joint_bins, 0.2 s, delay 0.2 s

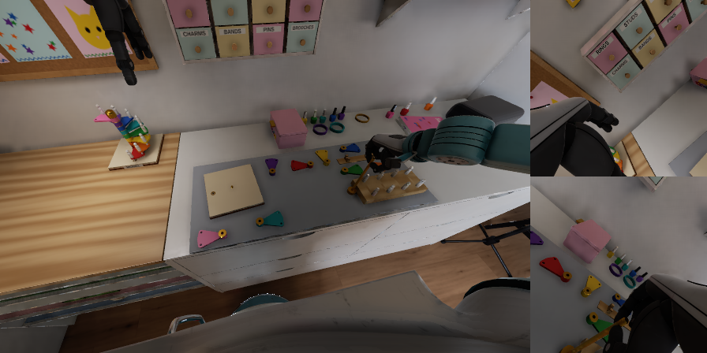R joints 22 97 -32 134 44 -53 69, 410 -387 147, 7 -1 -100, 99 -15 7, 0, tips 18 36 106, 19 54 108, 7 44 69. L joints 100 25 -52 93 59 -111 53, 534 135 408, 0 0 -100, -100 0 0, 96, tips 15 12 123, 21 -106 124, 4 -106 125. Torso joints 339. Base. Head -12 52. Camera 131 -16 538, 60 -13 -79, -21 -98 0

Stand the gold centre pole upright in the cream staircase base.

130 131 131 129 134 127 126 2 128 128 128 128 128 128 128 128 128 128 128 128 128 128 128 128 255 128 128 128 128 128 128 128 128 128 128 128 128 128 128 128
